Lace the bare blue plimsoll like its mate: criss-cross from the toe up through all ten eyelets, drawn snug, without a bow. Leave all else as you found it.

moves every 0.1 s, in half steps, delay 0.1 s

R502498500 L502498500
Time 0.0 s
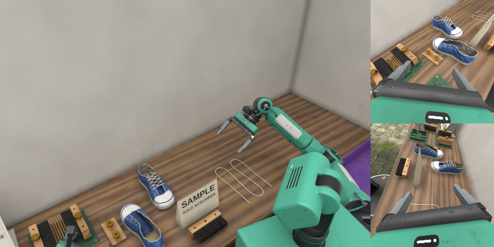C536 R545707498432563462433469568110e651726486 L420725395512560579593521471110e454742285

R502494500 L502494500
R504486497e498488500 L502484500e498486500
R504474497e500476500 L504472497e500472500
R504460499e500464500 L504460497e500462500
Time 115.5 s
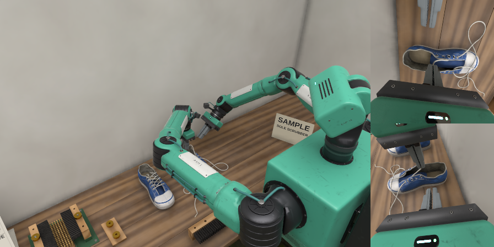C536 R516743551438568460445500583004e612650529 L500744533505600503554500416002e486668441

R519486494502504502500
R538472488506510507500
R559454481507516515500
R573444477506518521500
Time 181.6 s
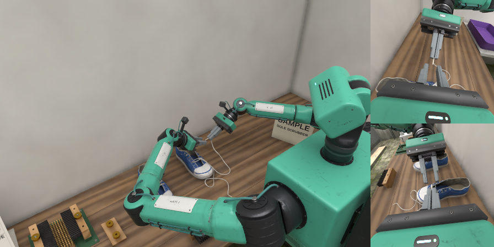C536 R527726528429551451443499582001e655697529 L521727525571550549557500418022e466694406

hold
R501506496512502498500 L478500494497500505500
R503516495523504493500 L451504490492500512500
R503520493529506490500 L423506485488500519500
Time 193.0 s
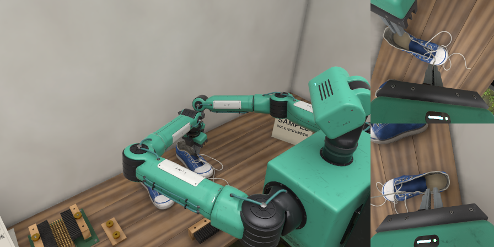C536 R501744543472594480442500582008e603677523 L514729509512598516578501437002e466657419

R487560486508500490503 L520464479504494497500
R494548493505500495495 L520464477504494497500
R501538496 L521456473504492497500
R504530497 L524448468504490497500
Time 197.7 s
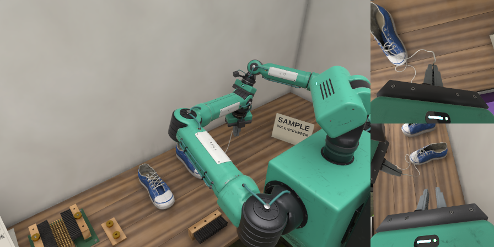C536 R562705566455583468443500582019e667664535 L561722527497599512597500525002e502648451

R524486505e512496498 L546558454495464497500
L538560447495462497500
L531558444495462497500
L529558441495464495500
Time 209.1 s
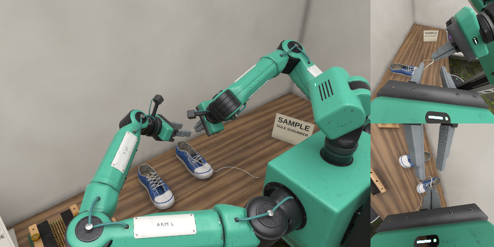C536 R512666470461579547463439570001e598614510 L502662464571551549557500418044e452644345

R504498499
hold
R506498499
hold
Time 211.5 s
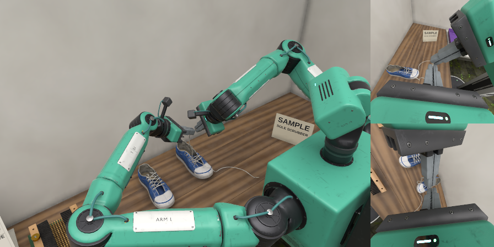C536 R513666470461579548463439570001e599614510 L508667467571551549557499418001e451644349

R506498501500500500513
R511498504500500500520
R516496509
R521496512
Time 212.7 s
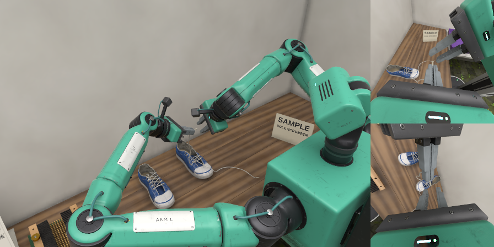C536 R516666472461579547463439570021e602614512 L508667467571551549557500418001e451644349

hold
hold
hold
hold
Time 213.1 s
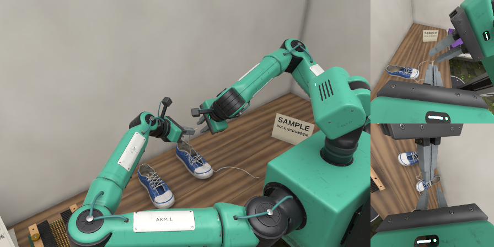C536 R516666472461579548463439571021e602614512 L508667467571551549557500418001e451644349

hold
hold
hold
hold
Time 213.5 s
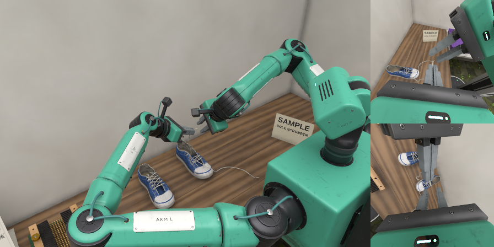C536 R516666472461579548463439571021e602614512 L508667467571551549557500418001e451644349

hold
hold
hold
R505500503498500500500 L502502500500500502500
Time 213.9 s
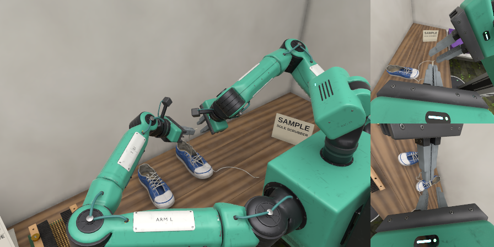C536 R516666472461579547463439571021e602614512 L508667467571551549557500418001e451644349

R506514519496498501500 L492520502501500506500
R508530539492496500500 L482544504500498508500
R511548561486494501500 L471570508500498512500e498512500
R514560577482494502500 L461590510499498516500
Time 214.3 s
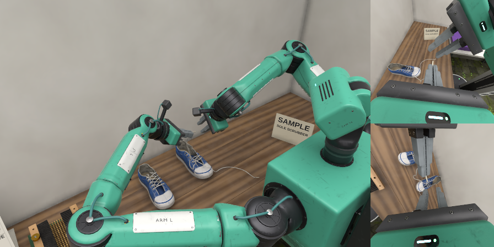C536 R516669476460580544462442572021e605617516 L506671468569553549557502418001e451645349

R517566582480494500500 L457598509499498516500
R517566582480494500500 L457600507499496516500
R514566579482494502500 L457598509500496518500
R515566581482492502500 L460598512500496518500e496514519
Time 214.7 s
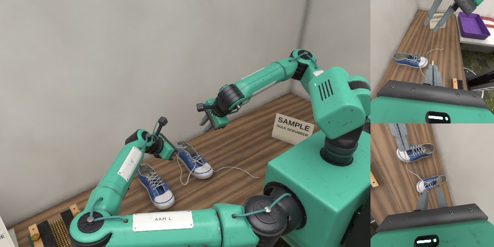C536 R519683493458586530459453578021e619632528 L497693470562561550558508419001e450650350

R515564583482492500500 L466598523500496520500e495512536
R515566583482494500500 L477596535501498522500e495514552
R512568579480494500500 L490590551501496522500e496510570
R507572574478492503496e537560511 L503582565500496520500e498504590
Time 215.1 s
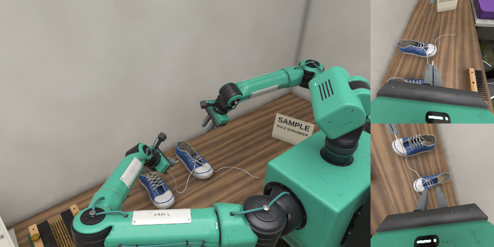C536 R522698511457589515455464582021e633646535 L489715475551569552557518420001e449654356

R497578562476492503500 L518568576500496520500e503496604
R486586550476492503494 L527558582500496520500
R474596530474490503500 L534554585500496520500
R462592514474490503496 L536546586500496520500
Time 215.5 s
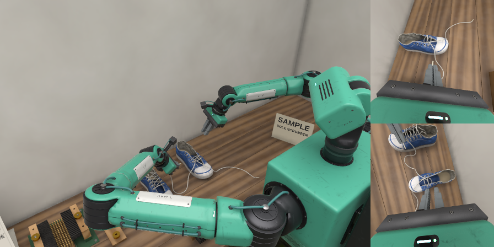C536 R521716525455589496450479584011e638660536 L492731491539575553556526421001e450653378

R458594505474490503500 L532542577500496518500
R457590499474492503495 L528538568501496516500
R465572497480494502500 L521532553501496514500
R474548495486494503500 L514524538500498510500
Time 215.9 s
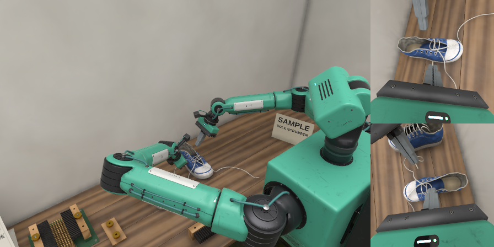C536 R511737527454585475444495583000e629677533 L499742508528580554554534423001e457650402

R489524496492498502500 L508512519501500506500e512514526
R497506496498500500500 Le501516506
R502496498
hold
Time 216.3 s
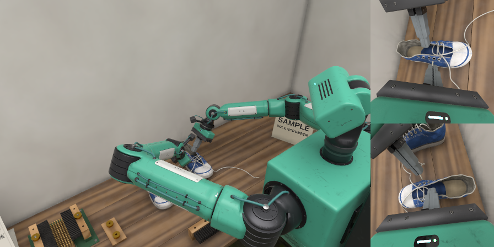C536 R508744527454583467442500582000e624683530 L500745514523581554552537423001e461650409

hold
hold
hold
hold
R500496498 L501498496
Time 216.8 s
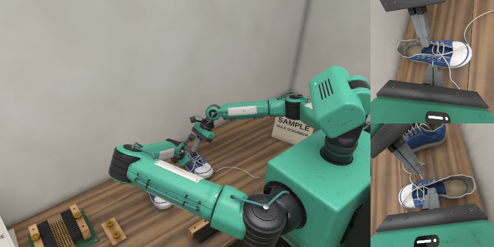C536 R508744527454583468442500582000e624683530 L500745514523581554552537423001e461650409

hold
R500498498
hold
R502498498
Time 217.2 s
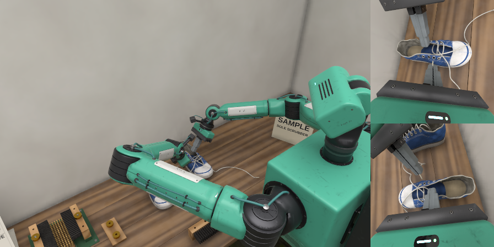C536 R507744527454583468442500582000e624683530 L500745514523581554552537423001e460650409

hold
Le498518498
Le488546482
Le485564475
L499500496e488572472
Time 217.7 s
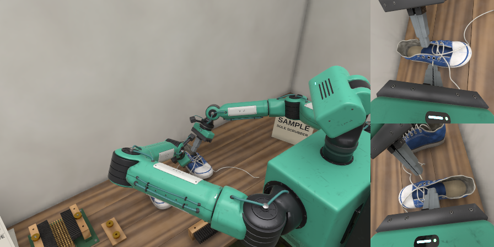C536 R507744527454583468442500582000e624683530 L501745514523581554552537423001e459654407

Le493574477
Le495568477
Le500570480
L504502497e504574481
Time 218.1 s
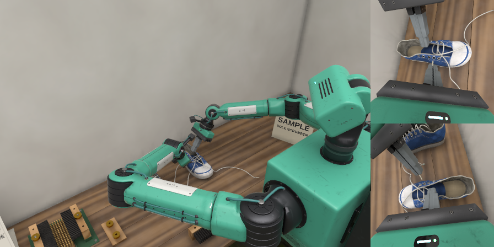C536 R507744527454583468442500582000e624683530 L500745514523580555552537423001e457668401

L502498498500500500500e509570484
Le511568485
Le509546492
hold
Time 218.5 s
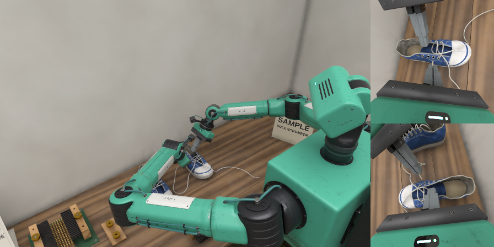C536 R507744527454583468442500582000e624683530 L500745513523581554552536423001e458683396

hold
L502496500
hold
hold
L507504505500500502500
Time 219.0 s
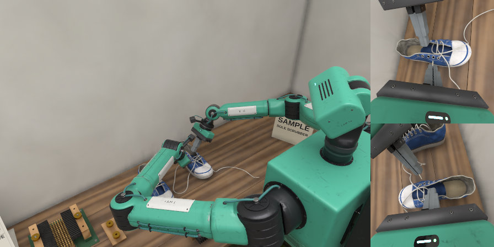C536 R507744527454583468442500582000e624683530 L500745513523581554552537423001e458685396

L510510510
L510510510
L508506507
L507504503
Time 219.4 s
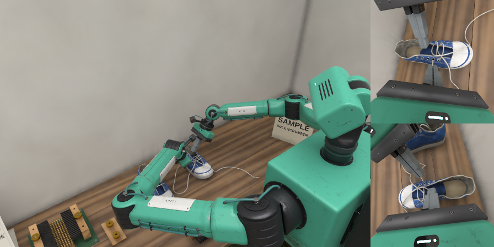C536 R507744527454583468442500582000e624683530 L502747515523581555552537423001e459686398

L507504503
L507504505
L508506507502500498500
L508508507505502495500
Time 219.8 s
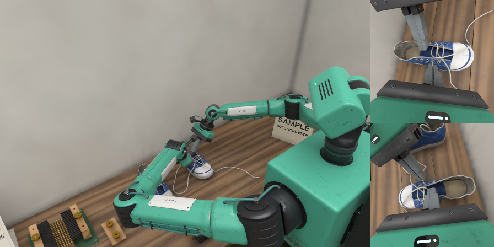C536 R507744527454583468442500582000e624683530 L503748516523581555552537423001e460687399

L508508509505504493500
L506504507503502495500
L507502505504502497500
hold
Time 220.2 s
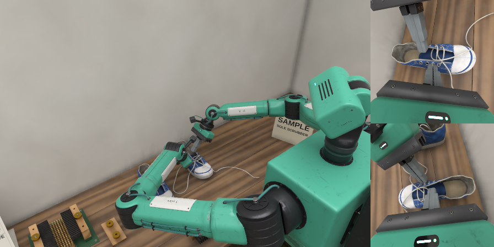C536 R507744527454583468442500582000e624683530 L504750518527578556552537423001e461689400

hold
hold
hold
hold
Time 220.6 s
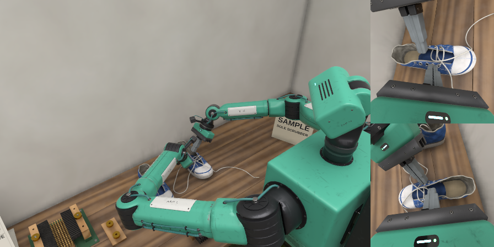C536 R507744527454583468442500582000e624683530 L504751519528577557552537423001e461690400

R498504500508500490500 L502500500
R495512503514498481500
R491514504517498476500 L502500500
R493518504521498471500
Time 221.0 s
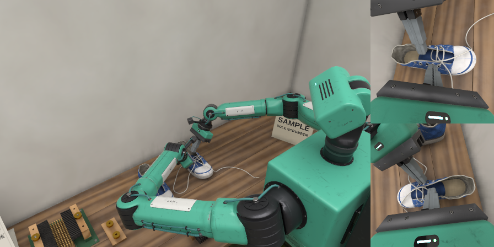C536 R507745528461588472442500581000e619681529 L504751519528577557552537423001e461690400

R498522500521500471500
R503528493519500474500
R512524487516500480500
R516516480510500488500
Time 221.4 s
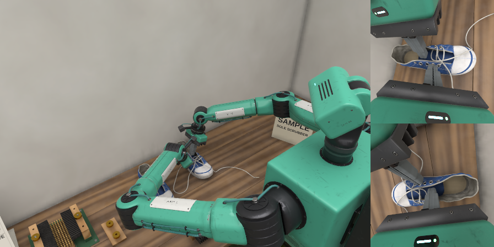C536 R506751528480597485441501581000e607676525 L504751519528577557552537423001e461690400

R518506478505500495500
R516500478502500500512
R511498485500500500500
hold
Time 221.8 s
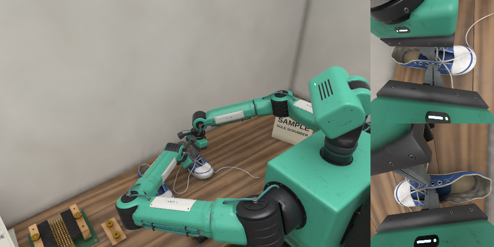C536 R509753523486598490441500581000e607675526 L504751519528577557552537423001e461690400

hold
hold
R497498495495500507500
R492498489492500512500
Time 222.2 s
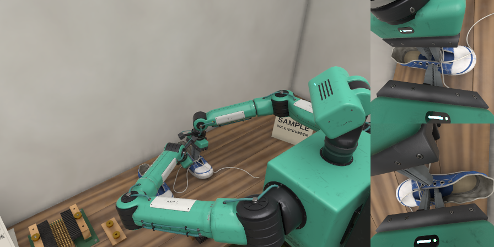C536 R509753523486599490441500581012e607675526 L504751519528577557552537423001e461690400

R494498491494500509500
R499498494
hold
hold
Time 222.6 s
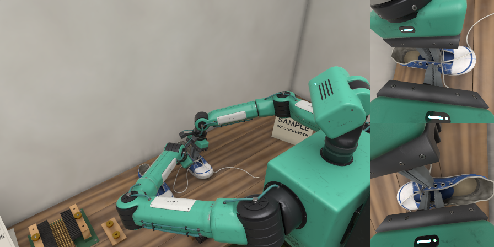C536 R508753522480597486441500581012e609677526 L504751519528577557552537423001e461690400

R502500498500500500488
hold
R502498498
hold
